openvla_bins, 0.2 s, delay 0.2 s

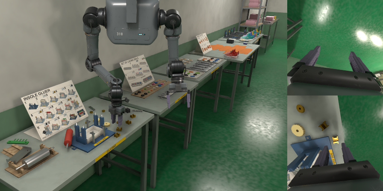R -173 175 1672, -3 92 39, 83 23 -50, 42. L 189 55 1396, 5 100 4, 100 -5 -7, 94. Base. Camera 908, 2 -92 -38

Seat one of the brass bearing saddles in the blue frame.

128 133 130 128 128 128 113 128 128 128 128 128 128 255 128 128 128
